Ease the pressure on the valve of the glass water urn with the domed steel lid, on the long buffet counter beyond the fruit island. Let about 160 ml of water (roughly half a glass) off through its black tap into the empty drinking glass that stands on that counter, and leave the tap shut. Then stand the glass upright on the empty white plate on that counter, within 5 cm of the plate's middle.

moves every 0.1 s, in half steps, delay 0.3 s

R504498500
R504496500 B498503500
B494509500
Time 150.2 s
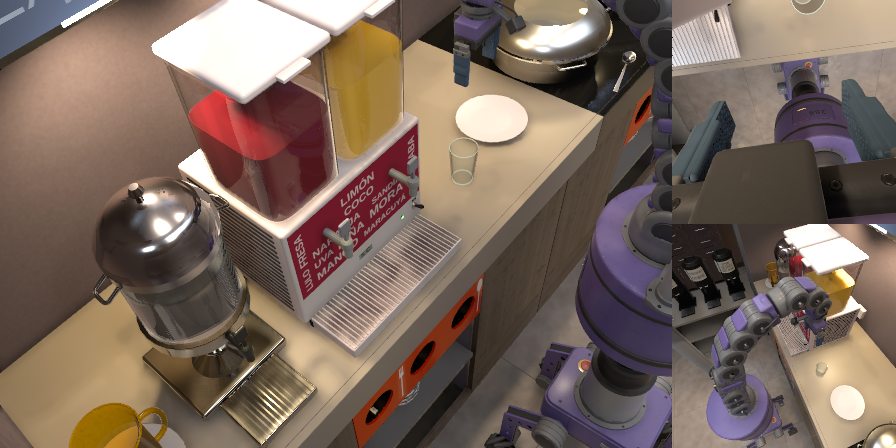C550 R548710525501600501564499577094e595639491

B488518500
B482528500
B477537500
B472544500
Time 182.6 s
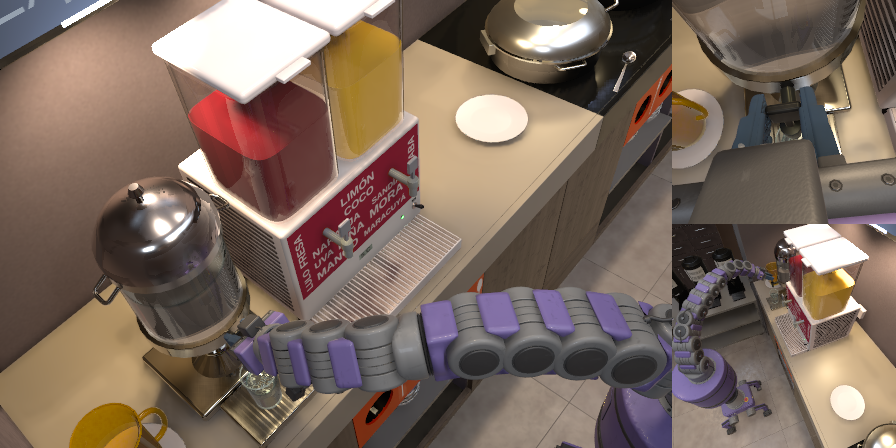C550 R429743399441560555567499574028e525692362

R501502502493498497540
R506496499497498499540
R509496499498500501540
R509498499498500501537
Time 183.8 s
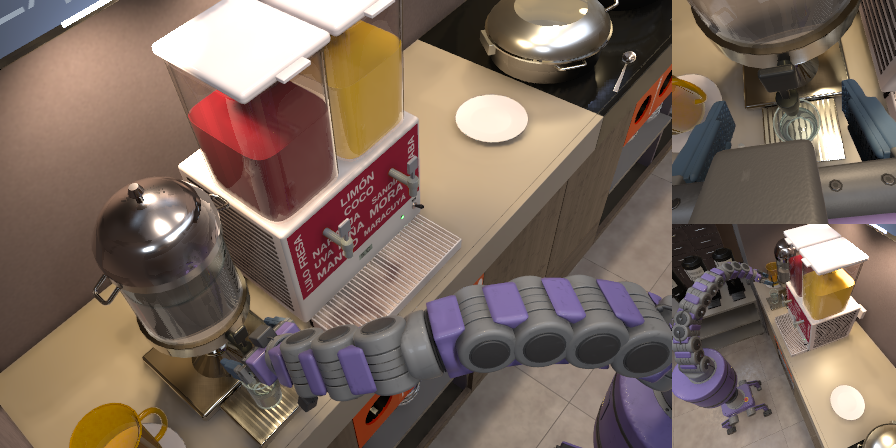C550 R435748394441562552566500575094e530687363

R518596503503478505500
R519596505503478505500e487556517
R517586506503480505500e487556517
R512566500501482506500e487548505
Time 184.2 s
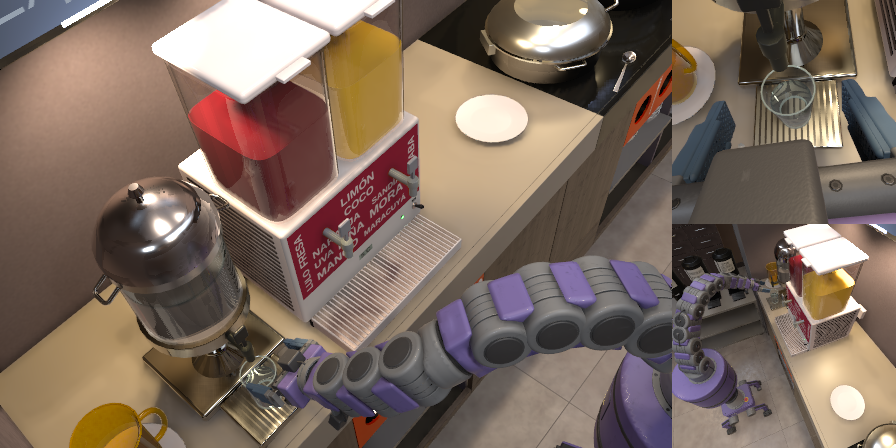C550 R441760390434558548559500581094e533689365

R507540503502488503500e487534498
R504522500501492502500e490522494
R502508499e493512488
R500496500e495504487
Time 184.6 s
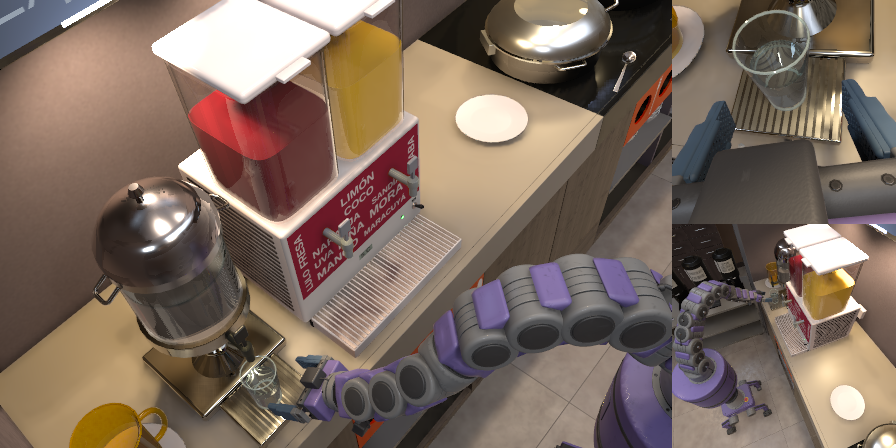C550 R445783391424554537544500590094e531701370

Re497502490
hold
hold
R495502503
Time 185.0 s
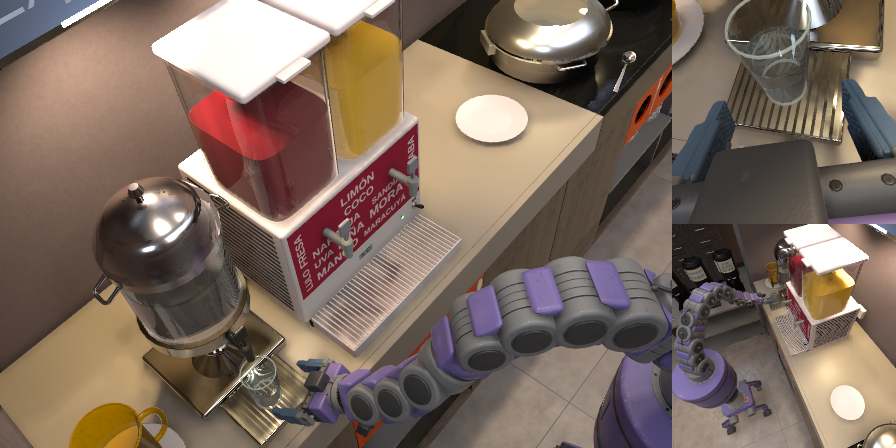C550 R445786391423553535541500591094e530703370

R485504506
R472508512
R462506518
R457504521
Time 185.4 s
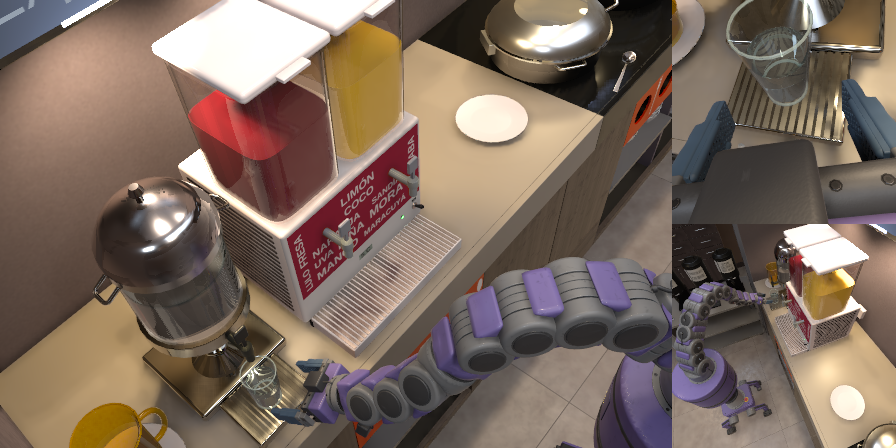C550 R444786391423553535541500591094e530704369

R455504522501498502500
R454498520
R458498520
R470498516
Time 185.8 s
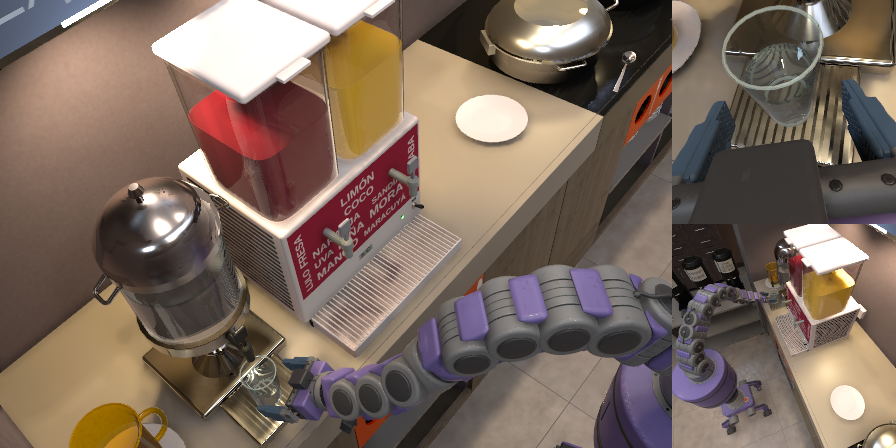C550 R436789394423554535541500591094e525709372

R481498511
R491494508
hold
R503494501498500501500
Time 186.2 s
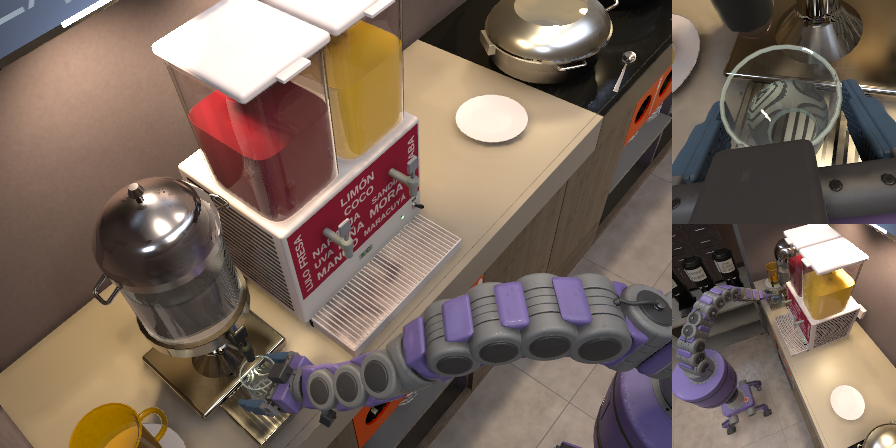C550 R427790398423553534540499592094e520714374

hold
hold
R507496503500500500491
R508496505500500500462
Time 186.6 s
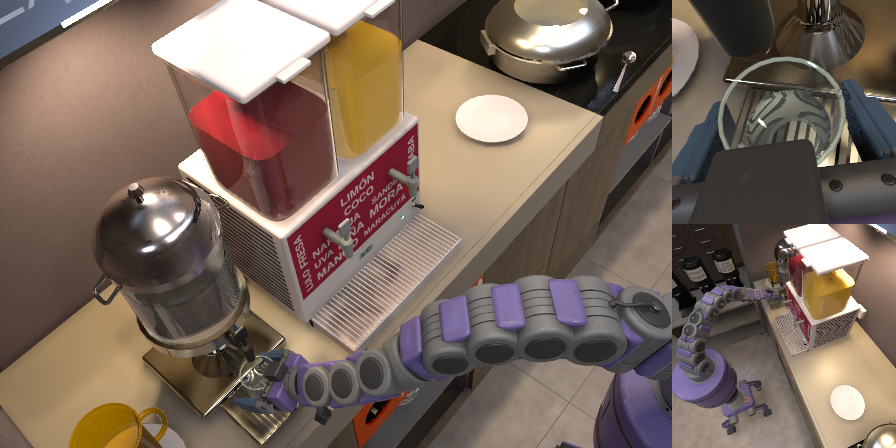C550 R425790399423553534540500592094e519715375

hold
hold
hold
hold
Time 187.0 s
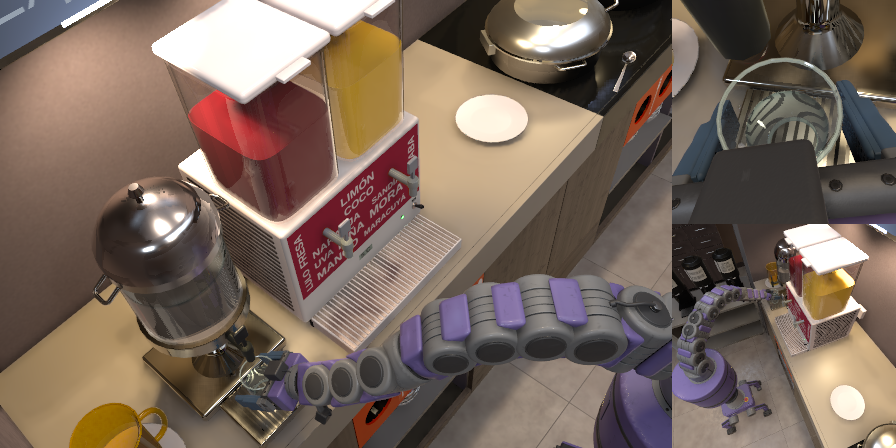C550 R425790399423553534540500592082e520715375

R506490499
R512482497
R521472492
R531470489
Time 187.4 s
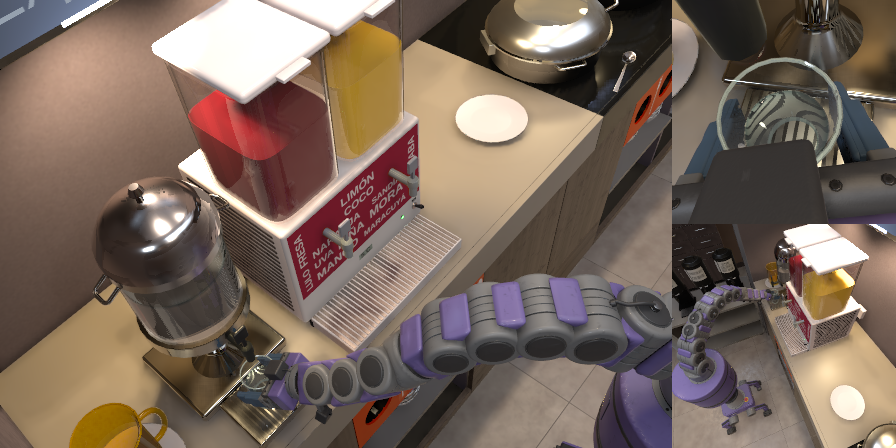C550 R425790400423553534540500592073e520715375

R543476486
R551480484
R553478487
R556484492
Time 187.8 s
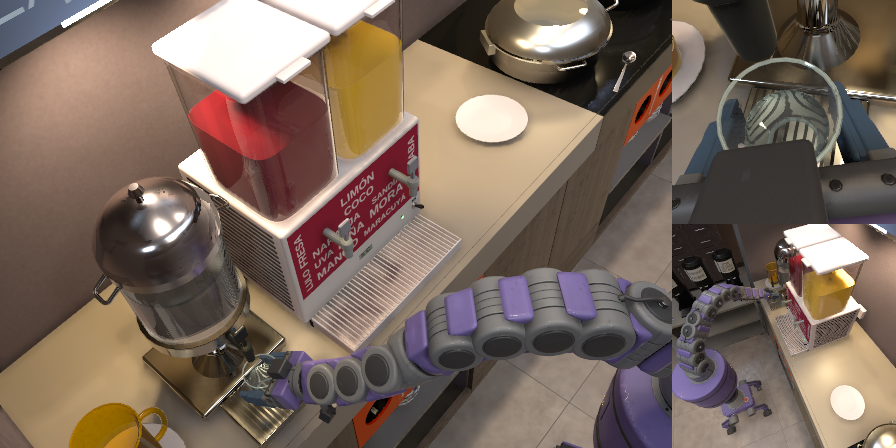C550 R428786398422553534540500592073e522709375

R551486504500502500500
R548490518500504500500
R547490535500506500500
R549494550502506499500
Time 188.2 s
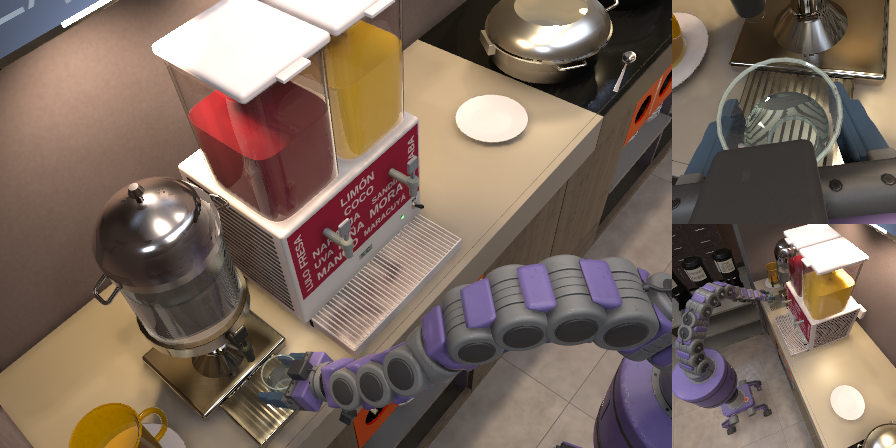C550 R439782395422553534540500592073e528702373

R552494564502506499500
R554492570500506500500
R557494573500506500500
R556494571500508500500
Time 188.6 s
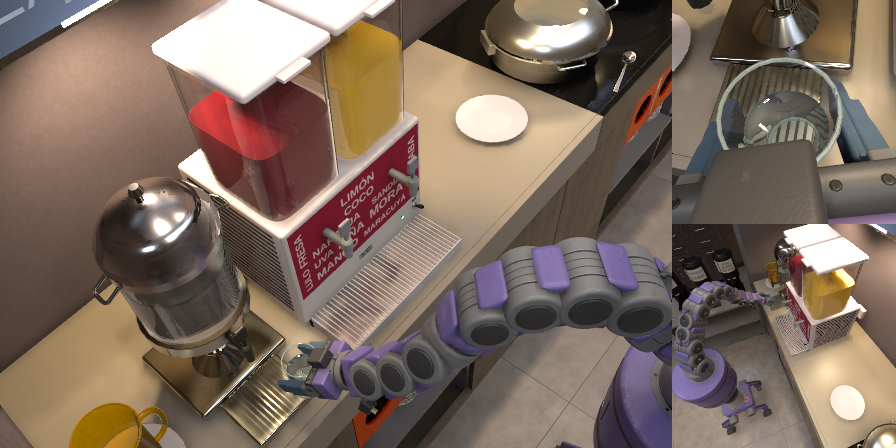C550 R448781402423553536543500590073e533698378

R551494565
R544496555500504500500
R538494547500506500500
R530494538
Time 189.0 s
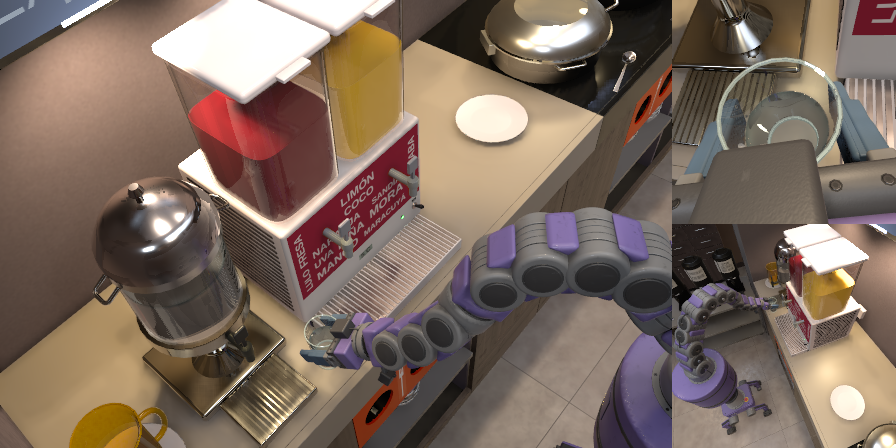C550 R459780417425553540547500588073e539695391

R523496526
R517496518500502500500
R511496510
R507496503
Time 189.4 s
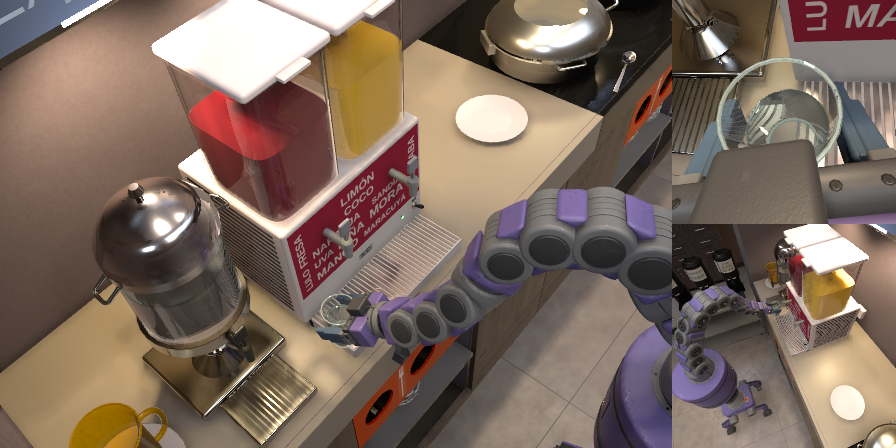C550 R466780427426553542549500587073e544694400

hold
hold
R510494506
R515494514501502502500
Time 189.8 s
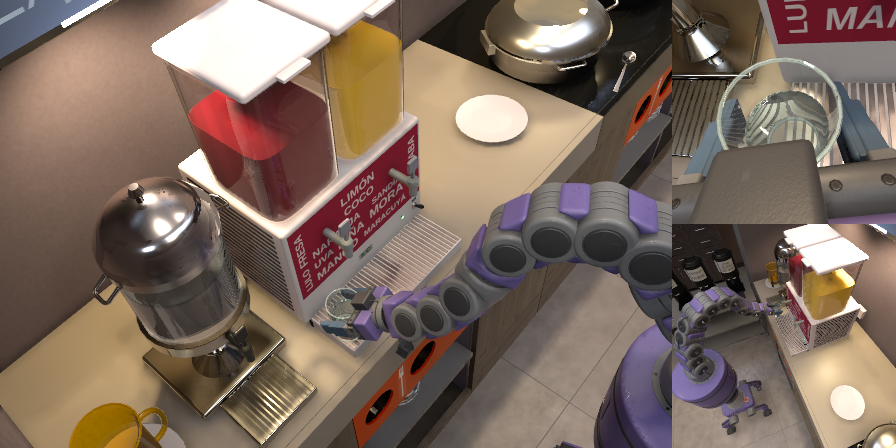C550 R468780430427553542550500587073e545694402

R522494524
R527496530500504500500
R535496540
R542494547500504500500
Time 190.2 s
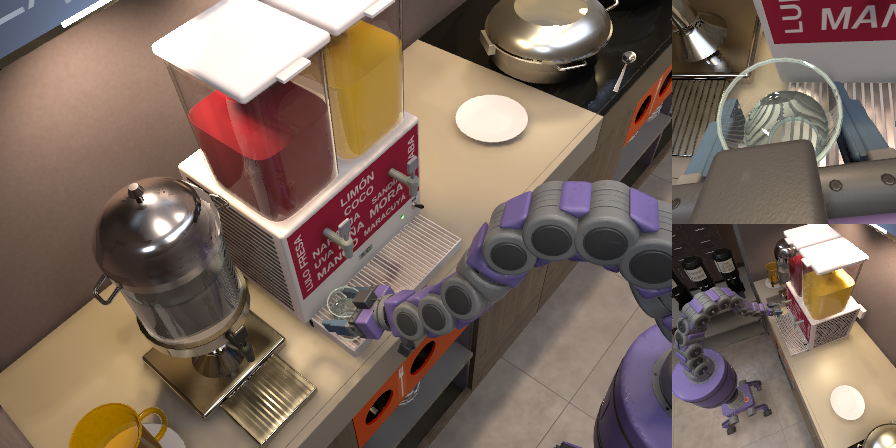C550 R469780431427553543551500586073e546694403

R550492556500506500500
R557494564500508500500e537500555
R563496570500508500500e543502560
R567496574500508500500e548502560
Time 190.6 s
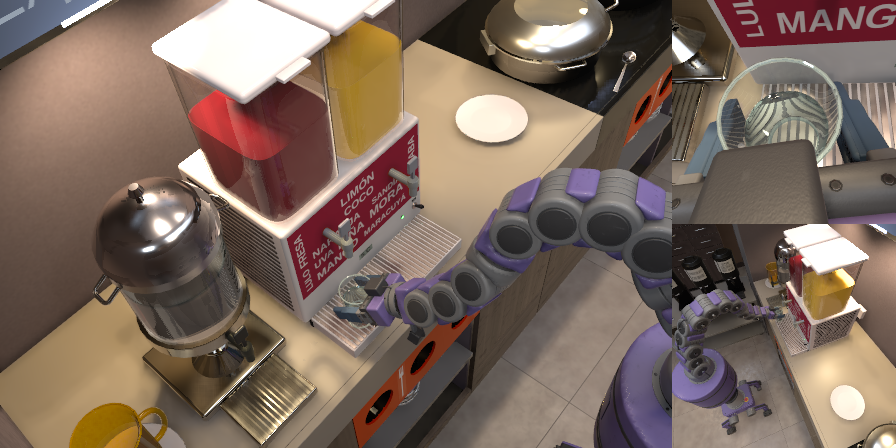C550 R476780439428553545553500585073e551693411

R568494576500508500500e548502557
R568494576500510500500e549502555
R568496576500510500500
R569496573500508500500
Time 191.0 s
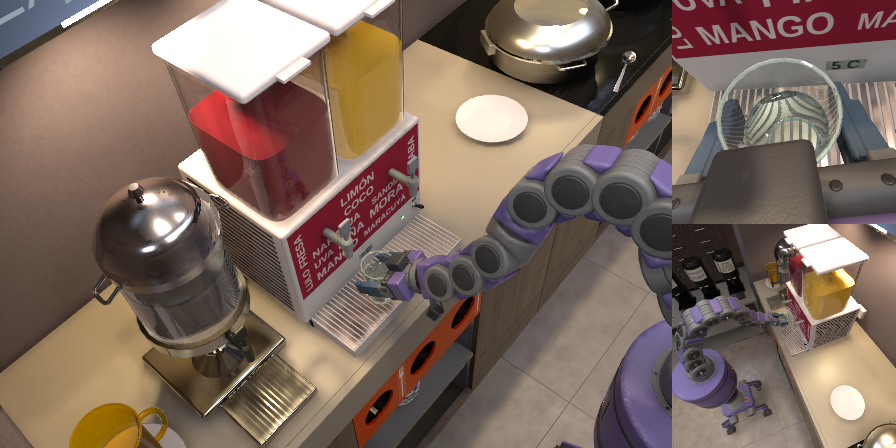C550 R488780454431553548557500582073e561693424

R569496573500508500500
R569496573500510500500
R569496573500510500500
R571496572500508500500
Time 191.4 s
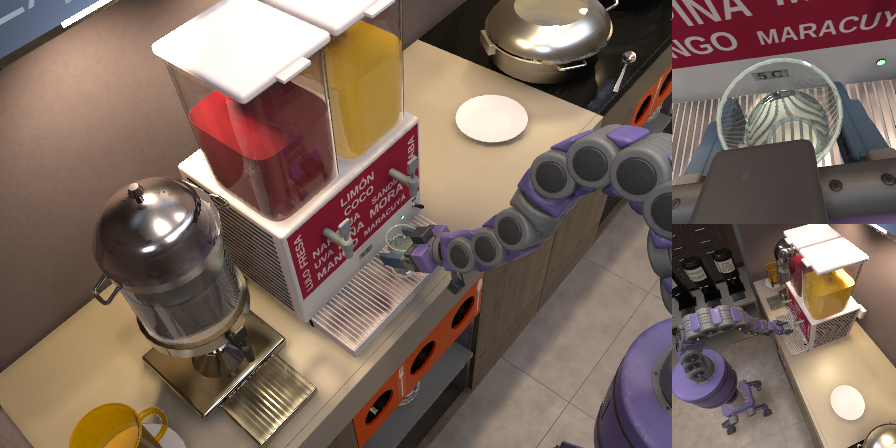C550 R502779470434553553562500578073e573693436

R571494572500508500500
R571496572500510500500
R569496573500510500500
R568496571500508500500
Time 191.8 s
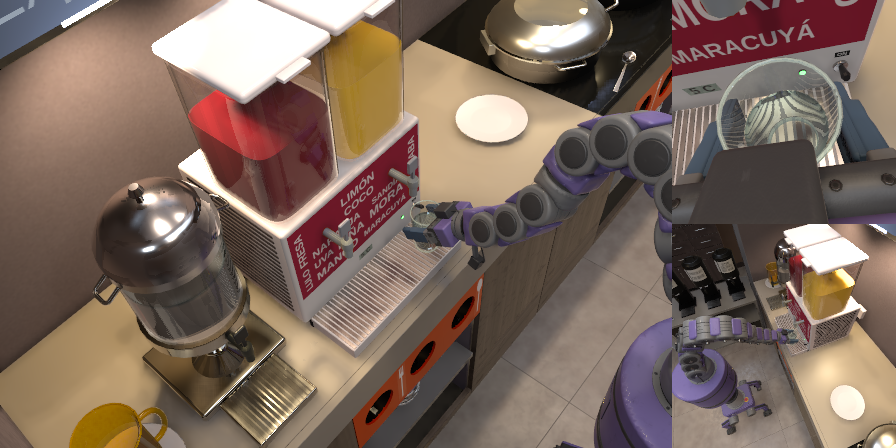C550 R516779487437553557567500574073e586693446

R566494572502508499500
R564494576502508499500
R558496577500508500500
R557496580501508502500
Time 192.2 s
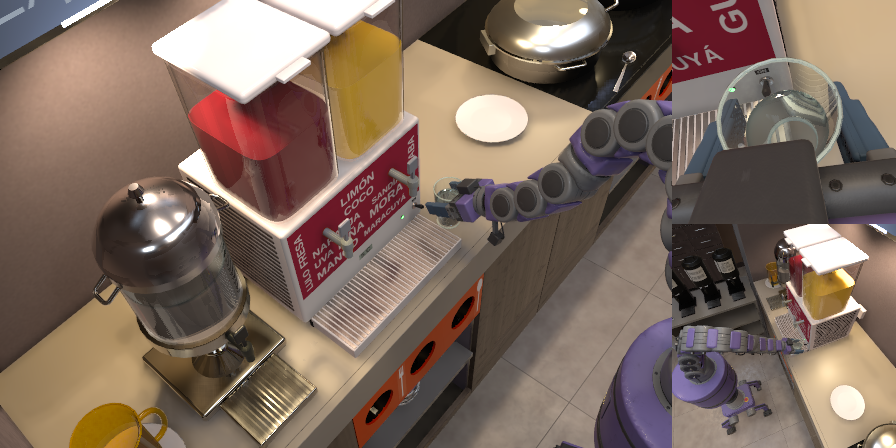C550 R531779503441553561572500570073e599694455

R554494579501506502500
R549492582501506502500
R545494583500506500500
R539494581
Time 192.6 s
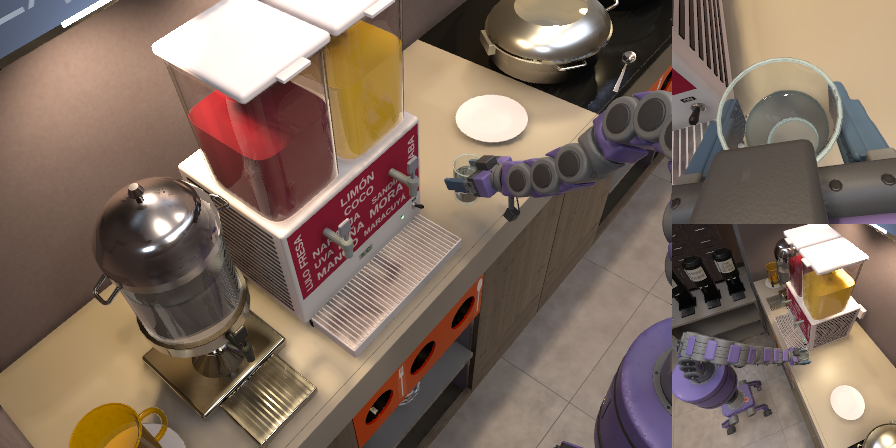C550 R542780518444553564575500566073e610697462

R529496564500504500500
R523496549
R516494542
R519496544502504499500
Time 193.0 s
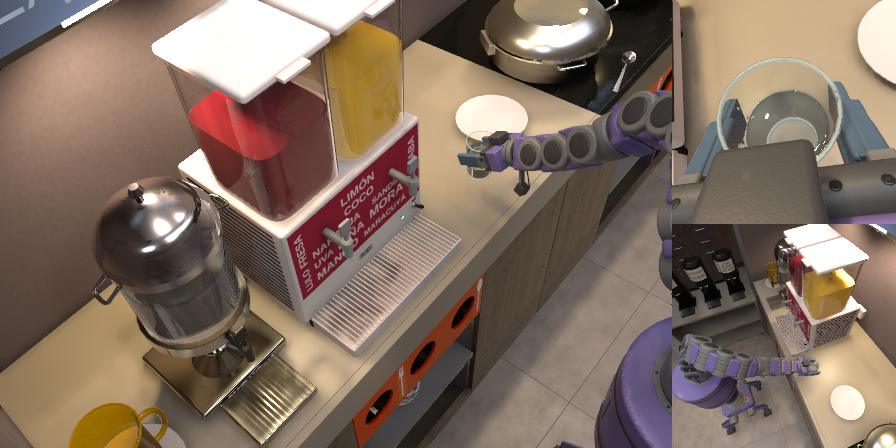C550 R552780537446553566578500563073e618703468

R518498550
R517496555
R518496557501502502500e473506541
R520496569
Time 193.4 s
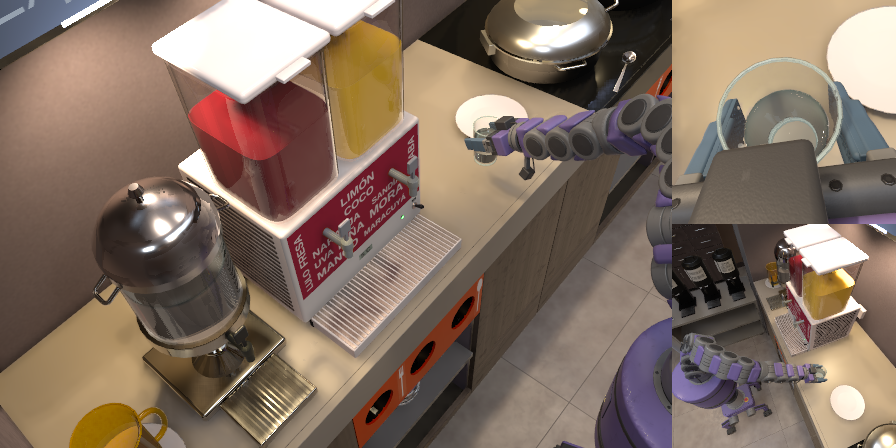C550 R558780550448553567579500561073e618706472

R524494583
R524496588500502500500
R522496587
R521496578503502501500
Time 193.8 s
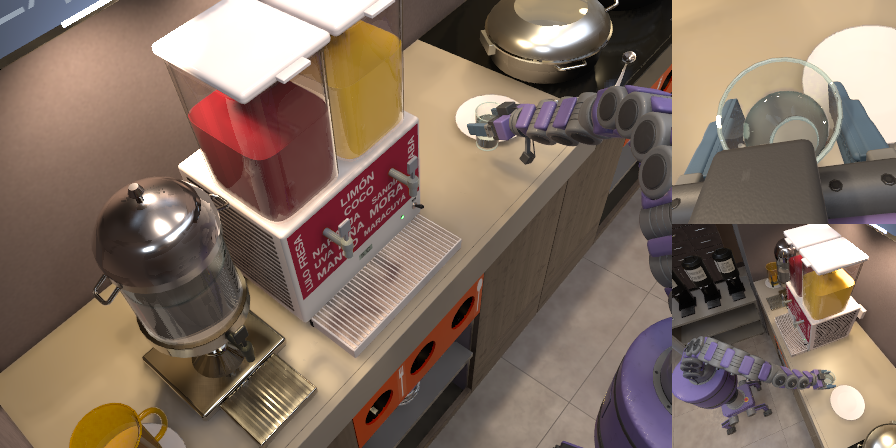C550 R562781565449553568580500560073e612706481

R520498569e511562542
R514510559
R512518551
R511520538
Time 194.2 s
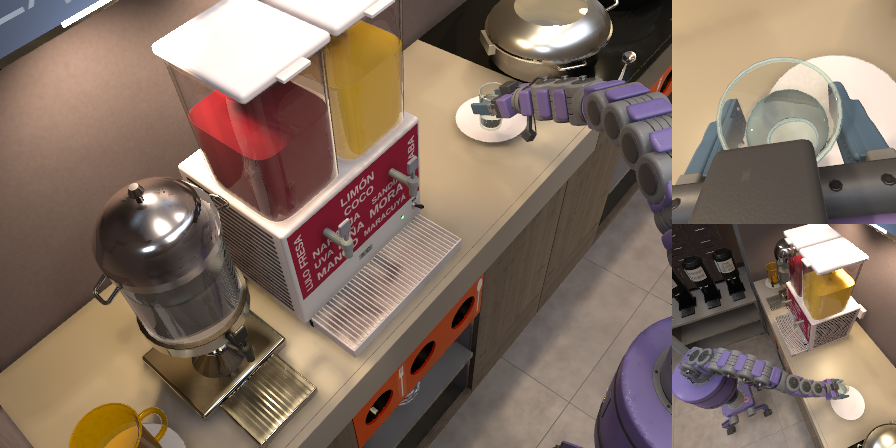C550 R567782584450554568581500559073e611715492

R508520525
R505514516
R505508509
hold
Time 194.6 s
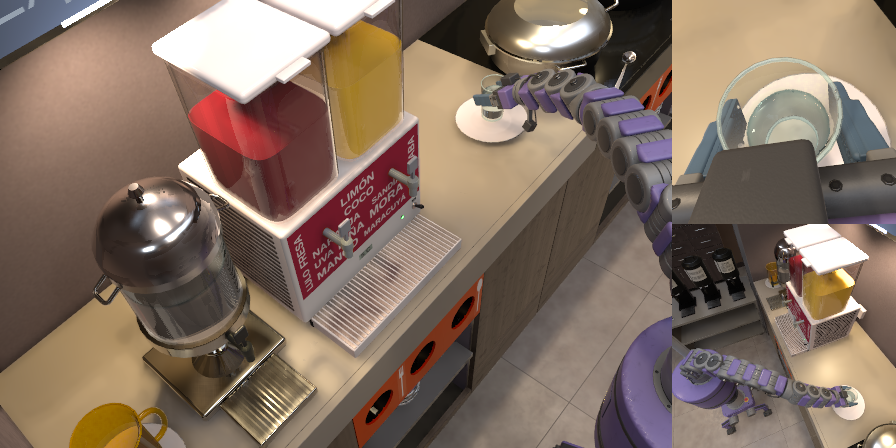C550 R570787596450554568581500559073e613729498

hold
hold
hold
R500494496
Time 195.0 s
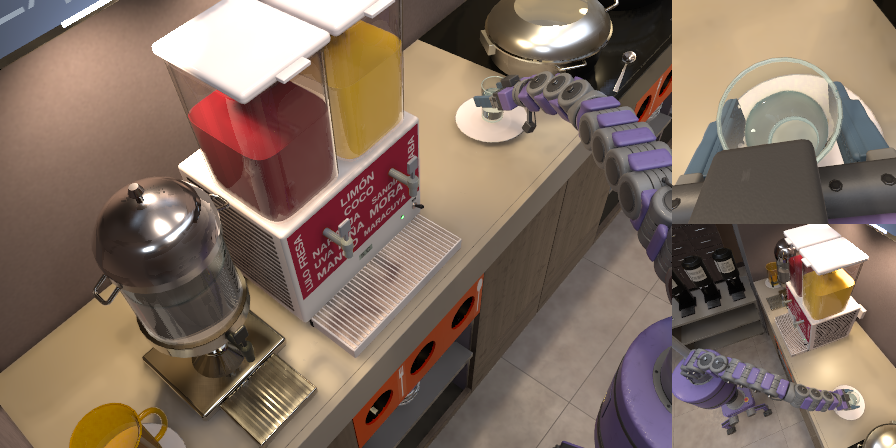C550 R571791600451553569581500559073e613736500

hold
R501496495
R500500493
R500504493
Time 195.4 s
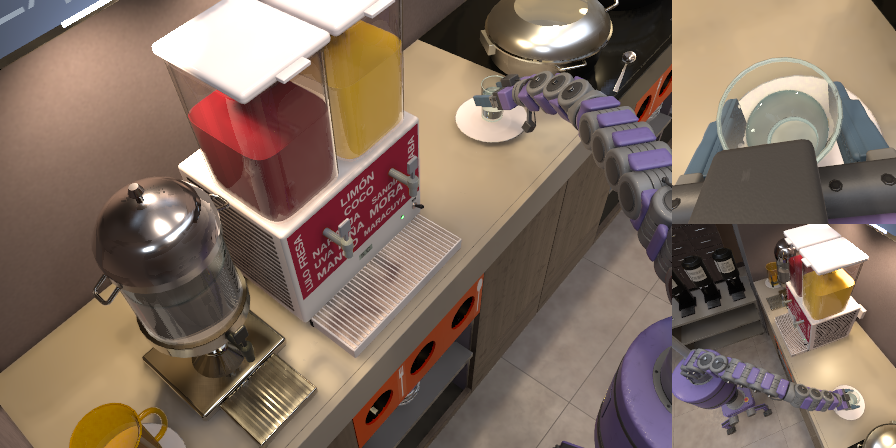C550 R571791600451553569581500559073e613736500

R501504495
R501504495
R501506495
R500506493
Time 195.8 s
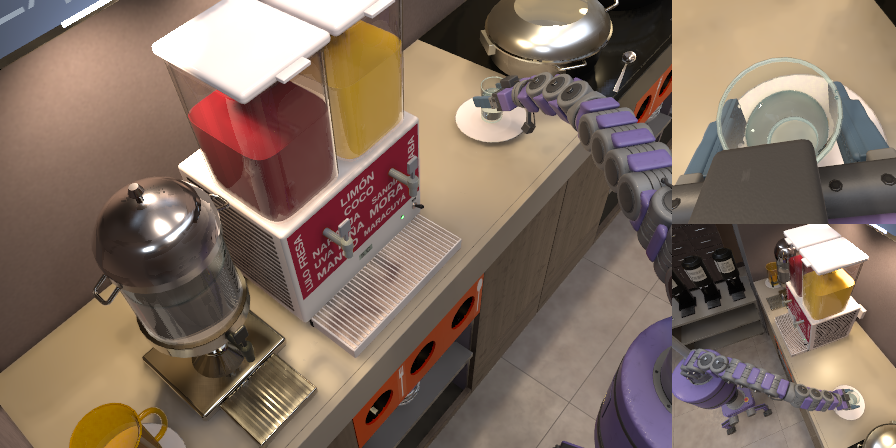C550 R571792600450553569581500559073e613737500

R502506492
R501494495
hold
hold
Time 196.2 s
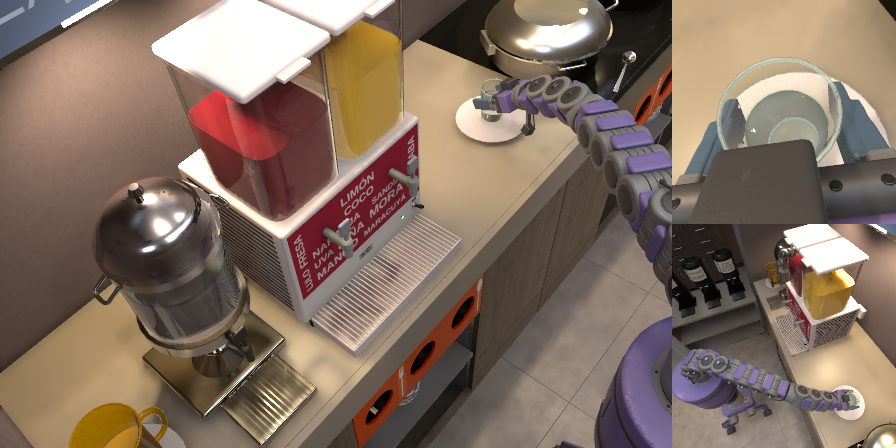C550 R571794600450553569581500559073e613738500

hold
hold
hold
R500496493500500500521
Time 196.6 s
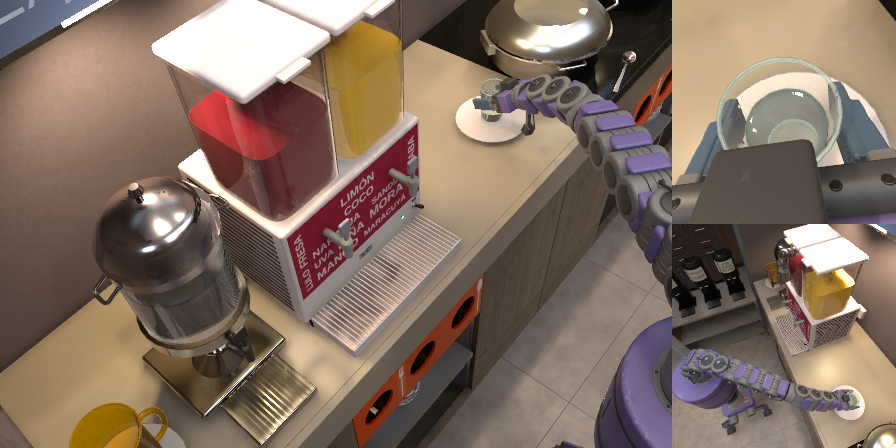C550 R571794600450553569581500559073e613739500

hold
hold
hold
hold
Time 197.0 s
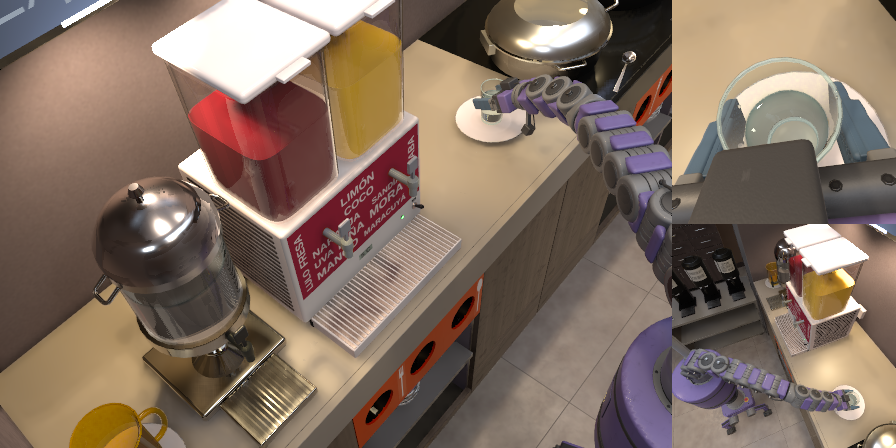C550 R571793600451553569581500559077e613738500

hold
R504494491
R510492482
R520486467
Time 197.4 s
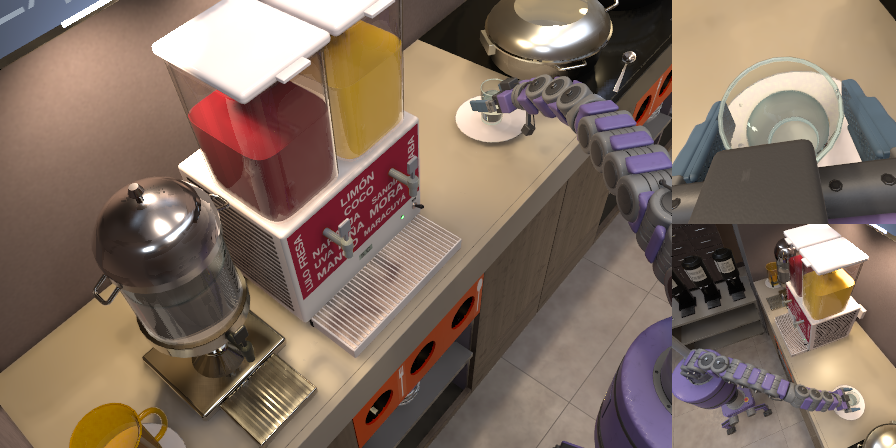C550 R571794600451553569581500559094e613738500

R530478452
R540470441
R546460433
R542454430
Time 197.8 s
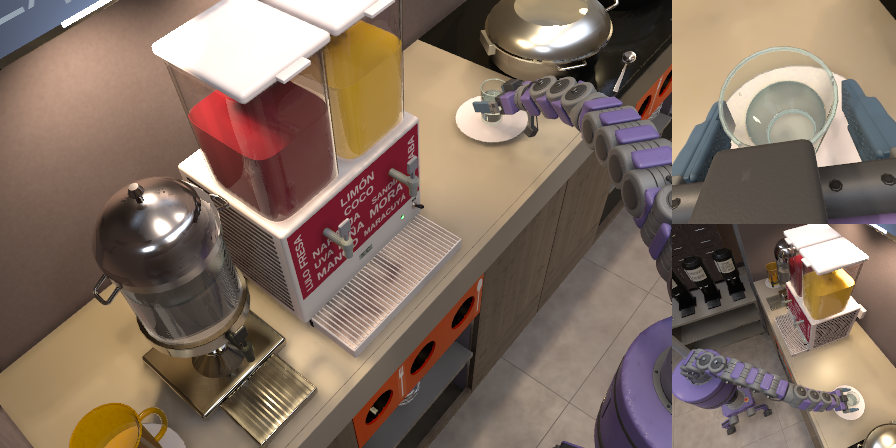C550 R573793597450553569581500559094e615733499

R535452437
R527454451
R522466466
R512478477
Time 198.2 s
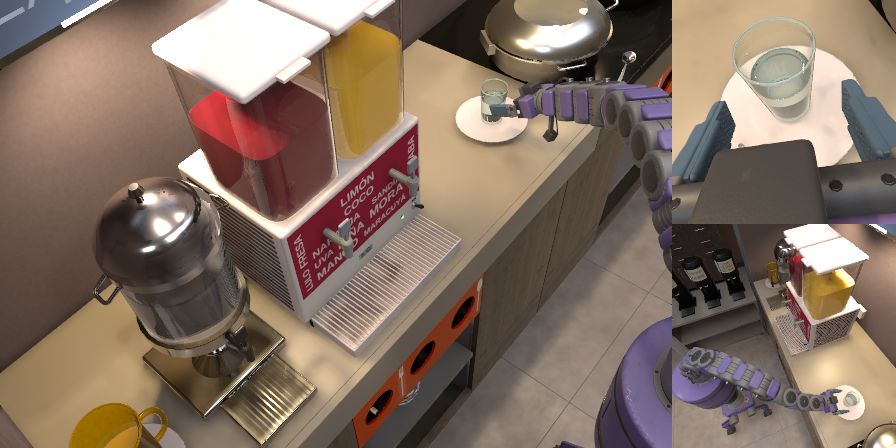C550 R581787586450552569581500558094e622716492

hold
hold
hold
hold
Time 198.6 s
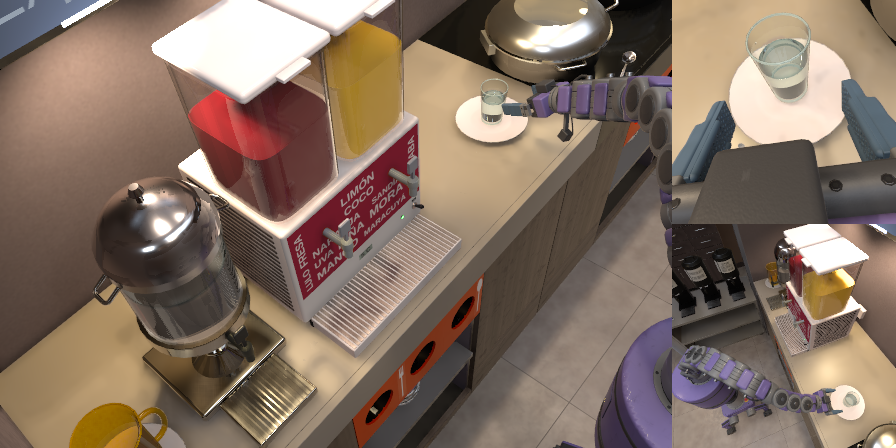C550 R587779577450553569581500559094e627707487

hold
hold
R499494494
R497494490
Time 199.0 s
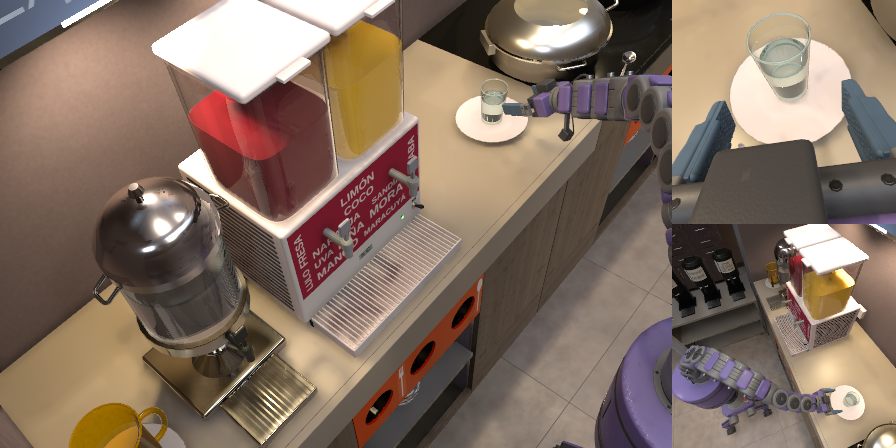C550 R587779577450553569581500559094e627707487

hold
hold
hold
hold
